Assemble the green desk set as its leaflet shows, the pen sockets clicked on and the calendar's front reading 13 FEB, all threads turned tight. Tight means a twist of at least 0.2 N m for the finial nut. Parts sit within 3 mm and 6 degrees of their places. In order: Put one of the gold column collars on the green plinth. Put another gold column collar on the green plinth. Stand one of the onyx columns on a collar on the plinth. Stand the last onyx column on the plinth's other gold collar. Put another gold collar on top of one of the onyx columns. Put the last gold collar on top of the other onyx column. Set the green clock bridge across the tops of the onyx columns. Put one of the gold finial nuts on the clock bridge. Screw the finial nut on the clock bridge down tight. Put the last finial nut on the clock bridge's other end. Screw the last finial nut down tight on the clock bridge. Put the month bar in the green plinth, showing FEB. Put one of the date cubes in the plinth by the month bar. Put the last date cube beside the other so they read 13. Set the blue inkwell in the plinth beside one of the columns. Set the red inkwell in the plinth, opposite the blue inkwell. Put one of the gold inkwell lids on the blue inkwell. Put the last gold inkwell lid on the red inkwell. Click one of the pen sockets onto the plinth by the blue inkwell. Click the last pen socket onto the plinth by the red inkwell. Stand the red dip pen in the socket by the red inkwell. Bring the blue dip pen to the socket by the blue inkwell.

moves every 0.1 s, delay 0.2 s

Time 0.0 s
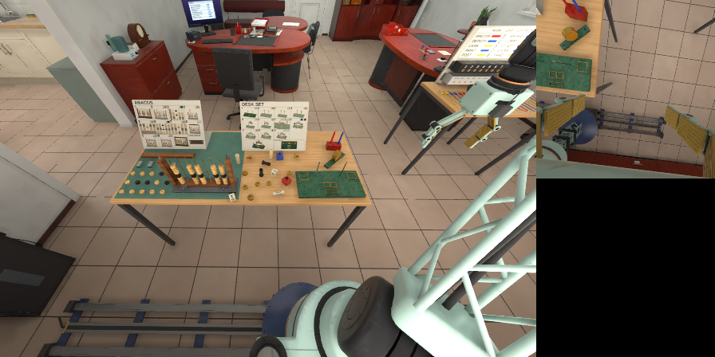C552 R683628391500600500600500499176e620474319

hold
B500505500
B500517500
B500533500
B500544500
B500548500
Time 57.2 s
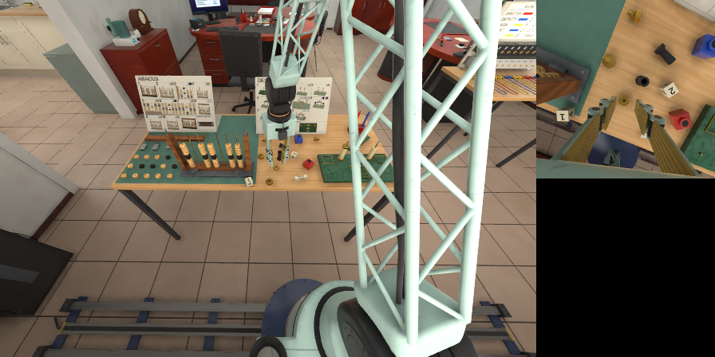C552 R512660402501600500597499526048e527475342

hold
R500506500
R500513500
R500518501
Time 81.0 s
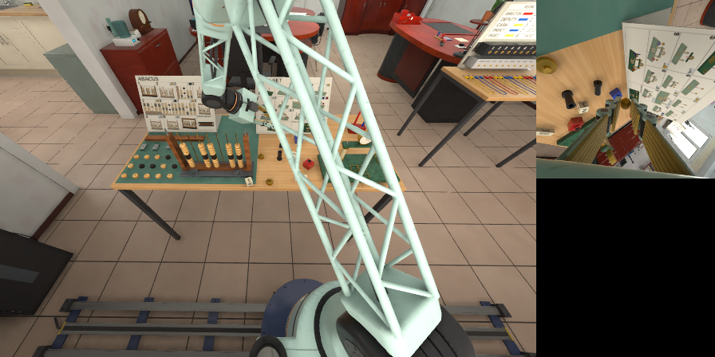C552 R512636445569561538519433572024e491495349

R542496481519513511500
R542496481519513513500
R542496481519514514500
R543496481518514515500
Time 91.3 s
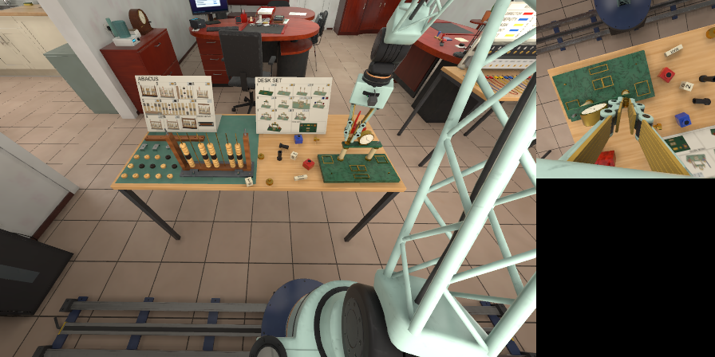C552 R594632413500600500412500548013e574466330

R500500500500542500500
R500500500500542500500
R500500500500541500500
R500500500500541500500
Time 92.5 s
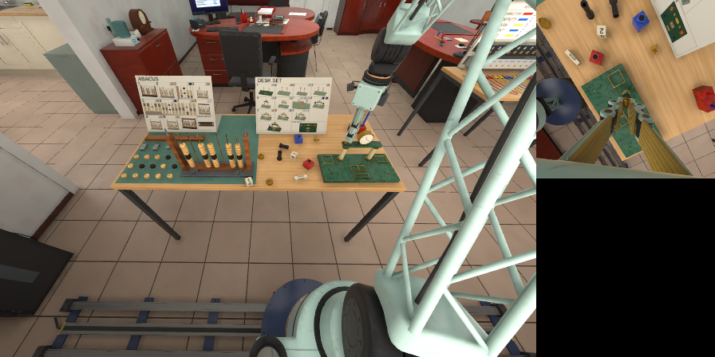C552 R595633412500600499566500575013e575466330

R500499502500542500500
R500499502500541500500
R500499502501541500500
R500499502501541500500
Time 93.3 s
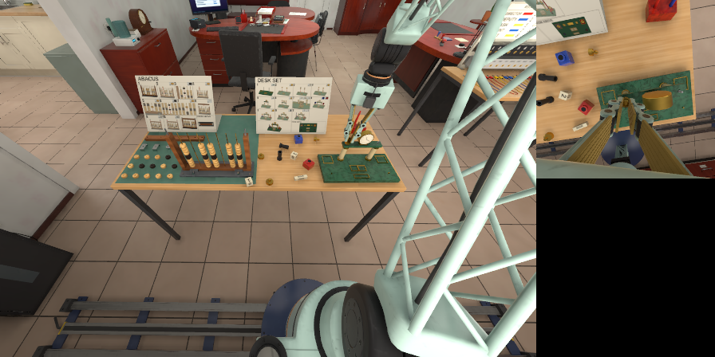C552 R594633412500600499592500461013e575466330

R501499501501542500500
R501499501501542499500
R501499501500541500500
R501499501500541500500
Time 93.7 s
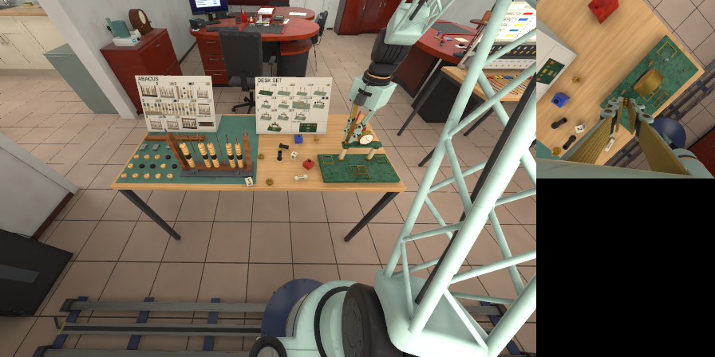C552 R594633412500600500545500411013e574466330

R502499501500541500500
R502499501501541499500
R502499501500541499500
R501499500500542499500
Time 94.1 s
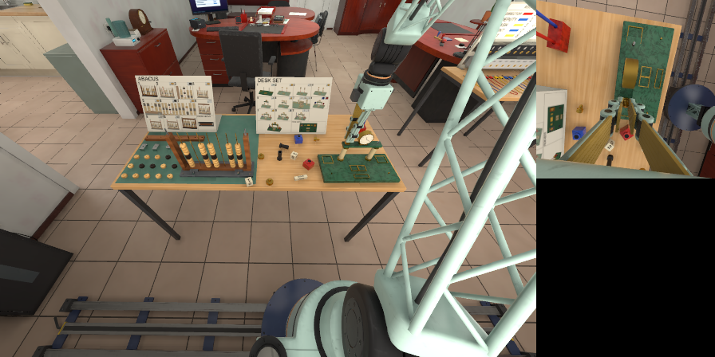C552 R594633413499600500485500401013e575466330

R501499500500542500500
R502499500501541500500
R502499500500541500500
R501499500500541499500
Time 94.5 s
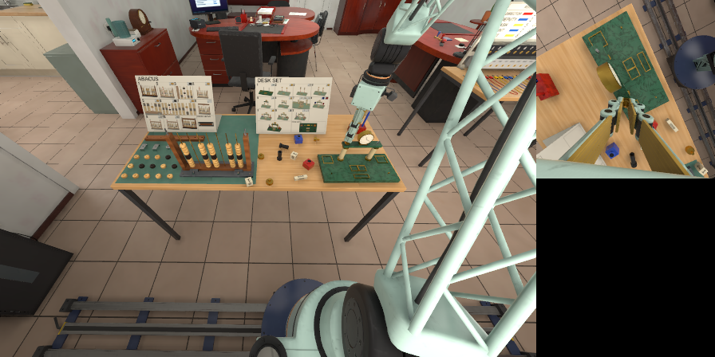C552 R594633413500600500430500429013e575466330

R501499500500542499500
R501499500500542500500
R501499499500535500500
R501499499500522499500
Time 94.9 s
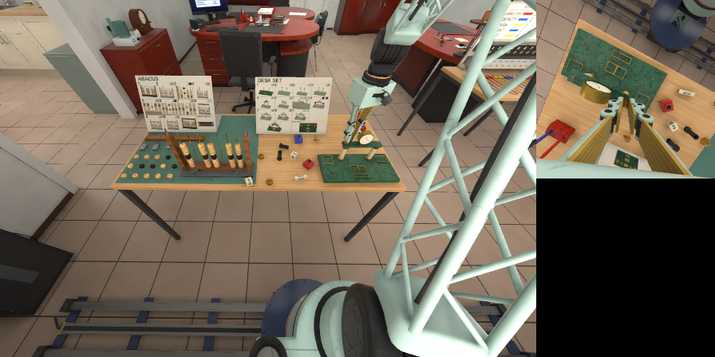C552 R594633413500600500403500476013e574466330

R501499499500511500510
R501499499500504500509
hold
hold
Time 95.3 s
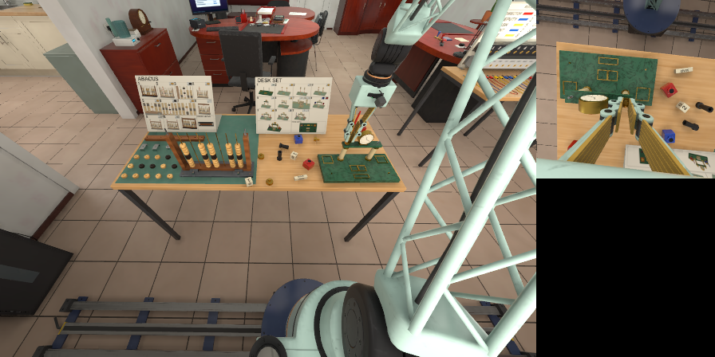C552 R595633413500600500400500506023e575466330

hold
hold
hold
hold
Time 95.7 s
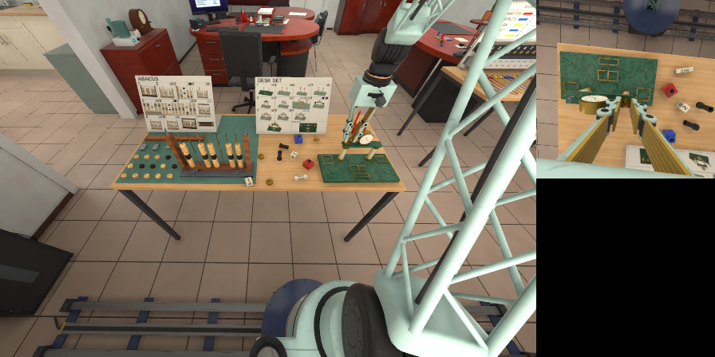C552 R595632413500600500400500505023e575466330

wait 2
R500500500500483500500
R500500500500466500500
R500500500500459500500
R500500500500458500500
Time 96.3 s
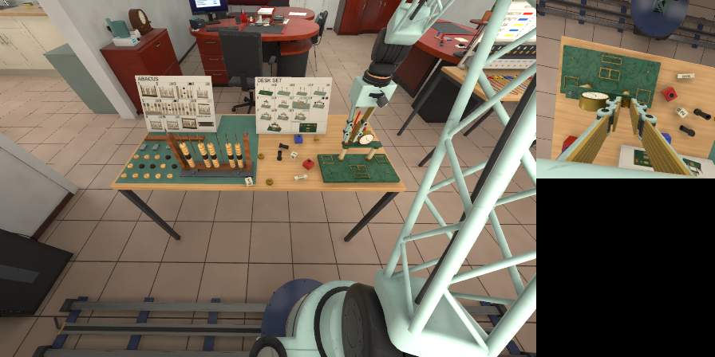C552 R595632413500600500401500488022e575466330

R500500500500458500500
R500500500500459500500
R500500500500459500500
R500500500500458500500
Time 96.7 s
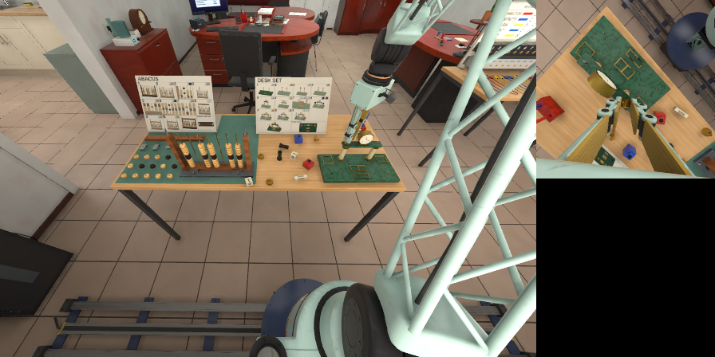C552 R595632413500600500432500427022e575466330

R500500500500458500500
R500500500500459500500
R500500500500459500500
R500500500500459500500
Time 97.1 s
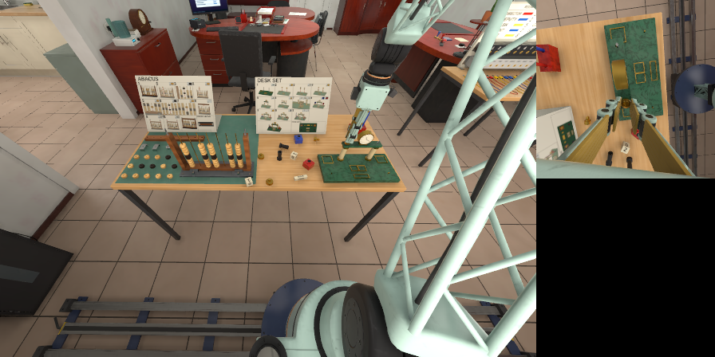C552 R595633413500600500480500402022e575466330

R500500500500459500500
R500500501500459500500
R500500501500459500500
R500500500500458500500
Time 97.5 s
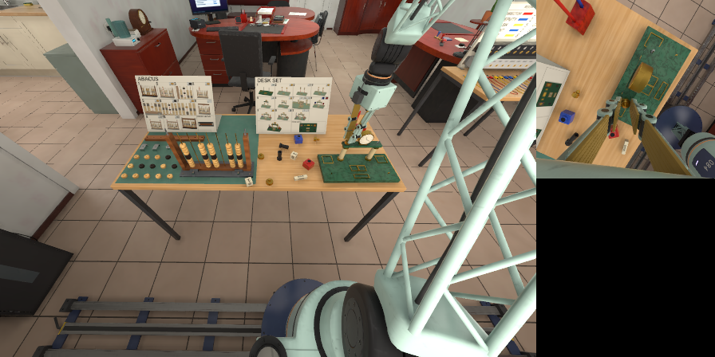C552 R595633413500600500541500409022e575466330

R500500499500458500500
R500500500500459500500
R500500500500459500500
R500500500500459500500
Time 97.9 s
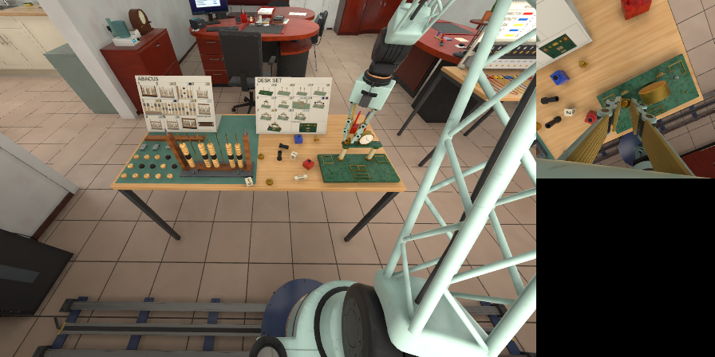C552 R595632413500600500590500457022e575466330

R500500500500459500500
R500500500500459500500
R500500500500459500500
R500500500500459500500
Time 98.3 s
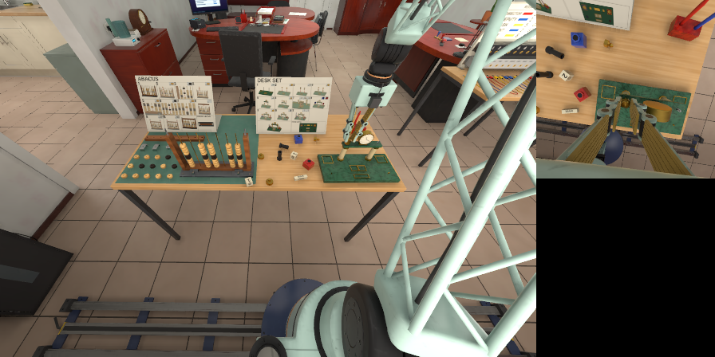C552 R595632413500600500600500510022e575466330

R500500500500458500500
R500500500500458500500
R500500500501459500500
R500500500501459500500
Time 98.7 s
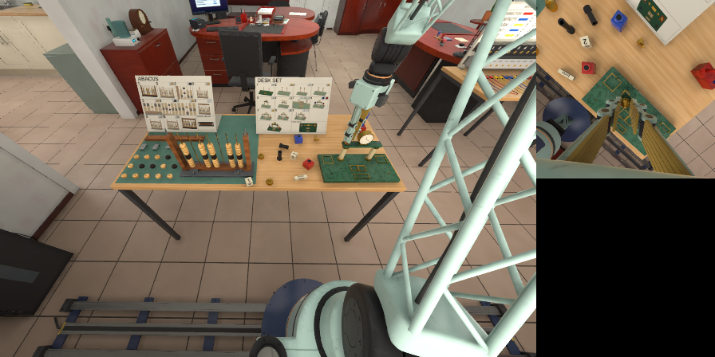C552 R595632413500600500575501566022e575466330

R500500499500459500500
R500500500500459500500
R500500500500459500500
R500499500500458500500
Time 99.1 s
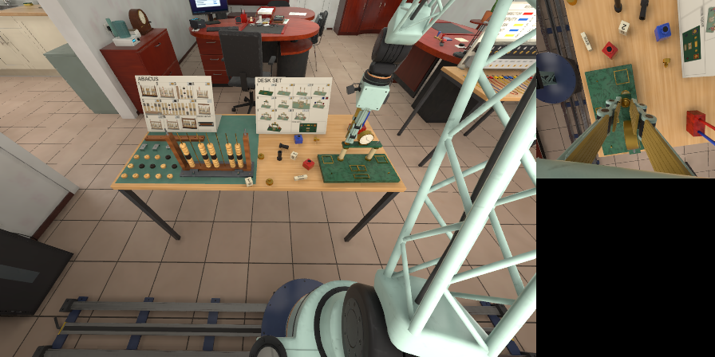C552 R595633413500600500523500597023e575466330

R500500500500458500500
R500500500500459500500
R500500500500459500500
R500500500500459500500
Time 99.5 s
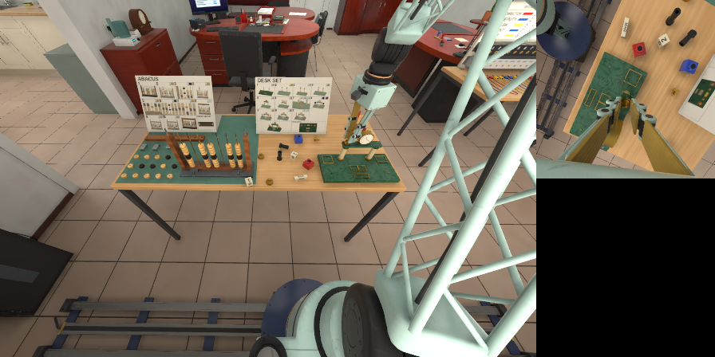C552 R595632413500600500461500592023e575466330

R500500500500459500500
R500501500500465500500
R499501500500477500500
R499501500501489500500
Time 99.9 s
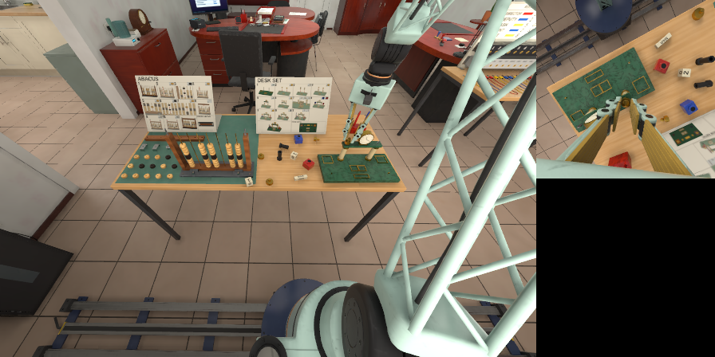C552 R595632413500600499415500553022e575466330

R500500500
R500500500500500500500
R500500500
R500500500500500500484
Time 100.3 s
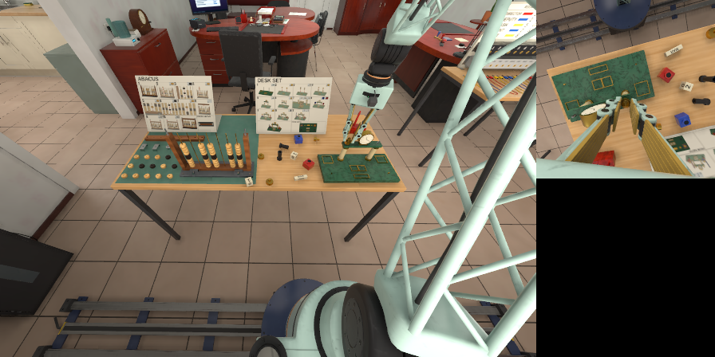C552 R594633413500600500408500539023e574466330

hold
hold
hold
hold
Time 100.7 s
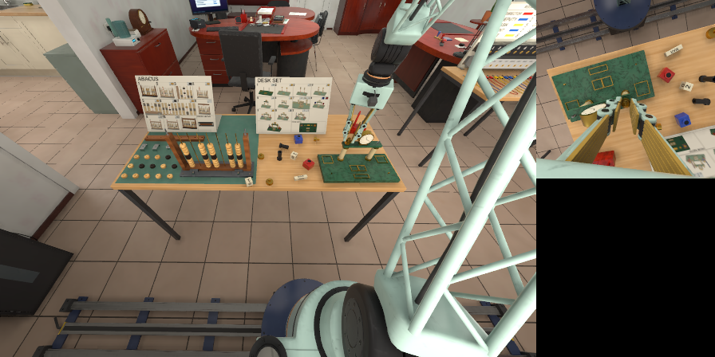C552 R594633413500600500408500539015e574466330

hold
hold
hold
R500500500500517500500
R500500500500535500500
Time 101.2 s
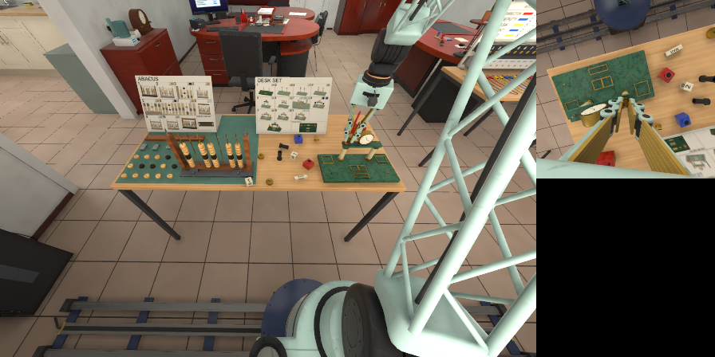C552 R594633413500600500408500539013e575466330

R500499500500542500500
R500499500500541500500
R500499500500541500500
R500499500500541500500
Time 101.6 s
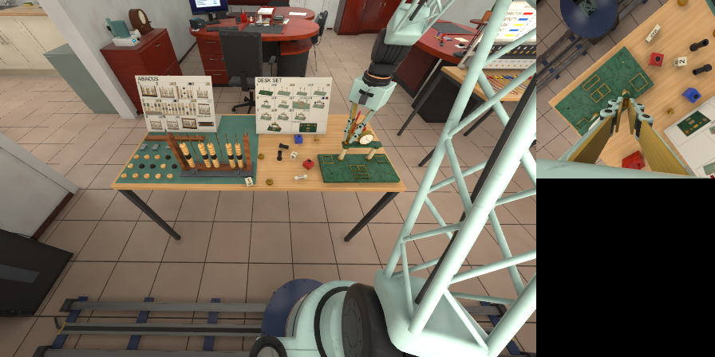C552 R594633413500600500437500578013e575466330

R500499500500541500500
R500499500500541500500
R500499500500542500500
R500499501500542500500
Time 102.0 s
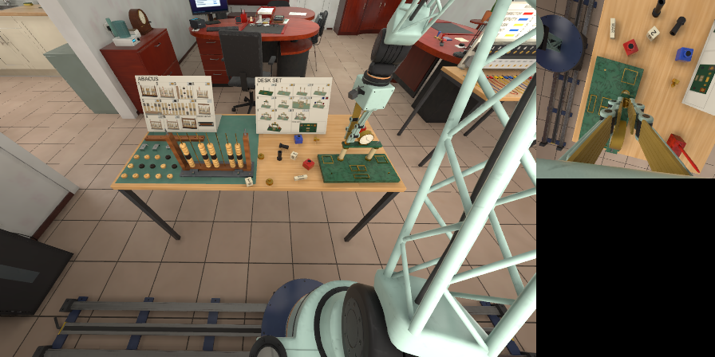C552 R594633413500600500502500600013e574466330

R500499501500541500500
R500499501500541500500
R500499501500541500500
R500499501500541500500
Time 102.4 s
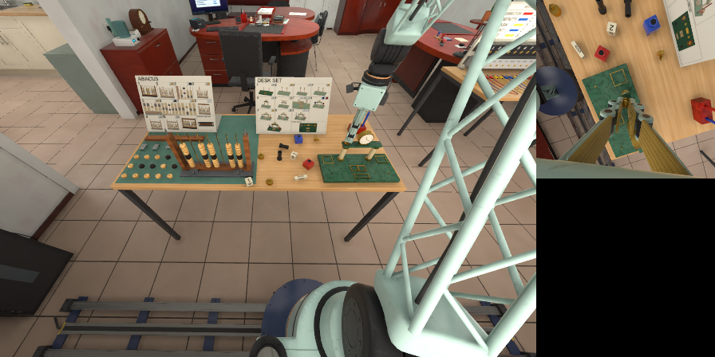C552 R594633413500600500553500585013e574466330

R500499501500542500500
R500499501500542500500
R500499501501541500500
R500499501501541500500
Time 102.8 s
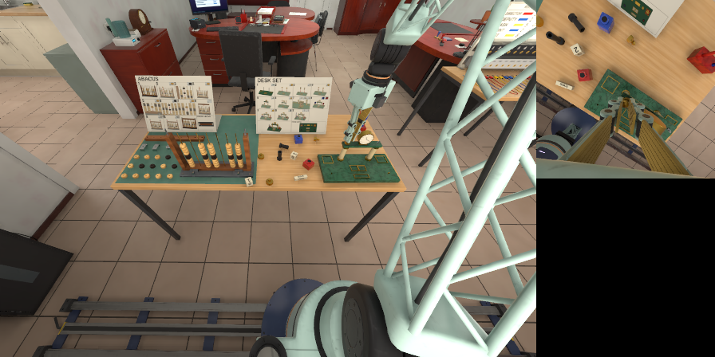C552 R594633413500600500595500530013e574466330

R500499501500542500500
R500499501500542501500
R500499501501541500500
R500499501501541500500
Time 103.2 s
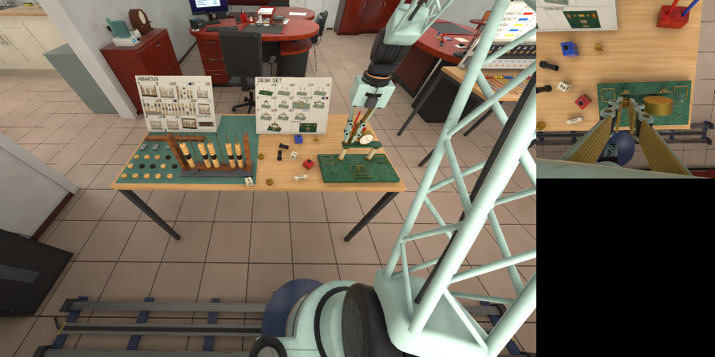C552 R594633412500600499597500476013e574466330

R500499501500541500500
R501499501500541501500
R501499501501542500500
R501499501501542500500
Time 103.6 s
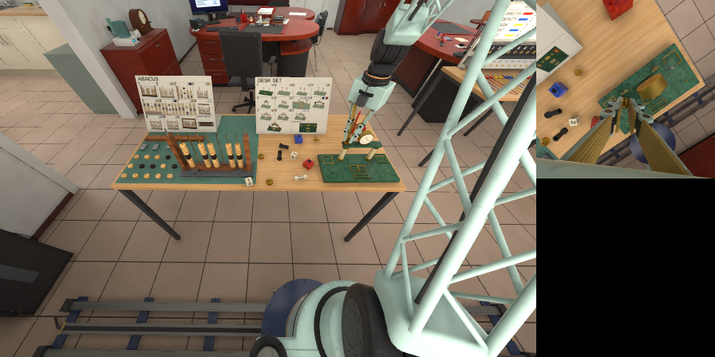C552 R594633413500600500559500419013e575466330

R500499501501541500500
R500499501500541500500
R500499501500541500500
R501499500501542500500
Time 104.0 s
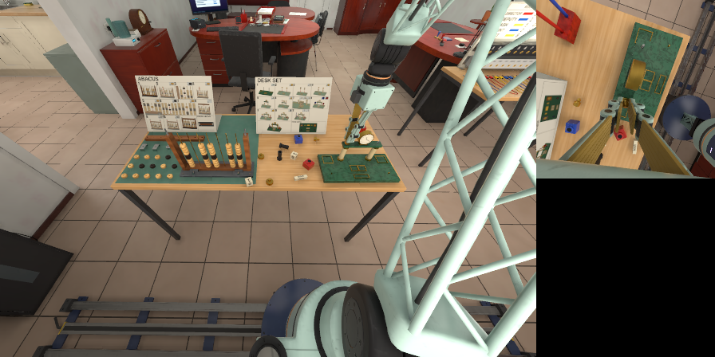C552 R594633413500600500501500400013e574466330

R501499500501542500500
R501499500500541500500
R500499500500541500500
R500499500500542500500
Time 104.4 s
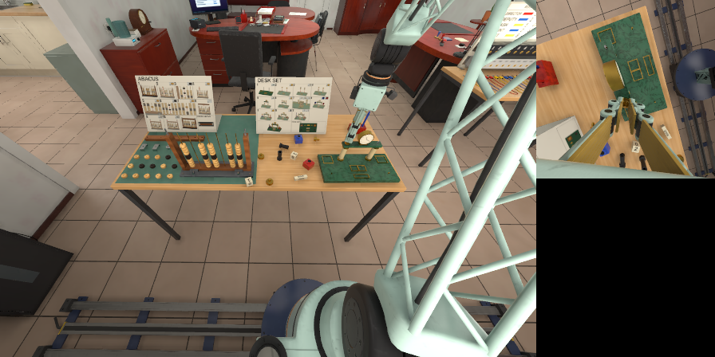C552 R594633413500600500442500419013e574466330

R500499500500542500500
R501499500500541500500
R501499500500541500500
R500499500500535500500
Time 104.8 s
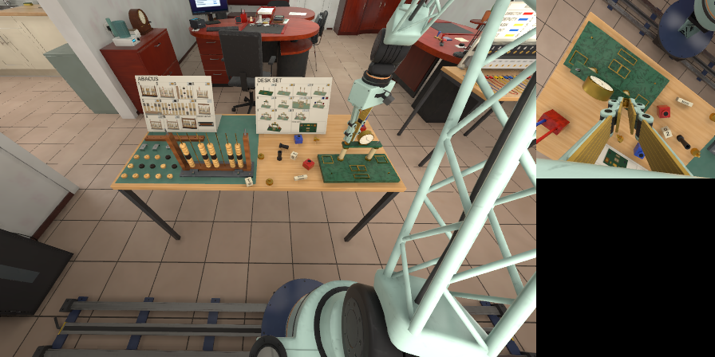C552 R594633413500600500408500461013e574466330

R500499500500523500500
R500499500500511500510
R500499500500504500509
hold
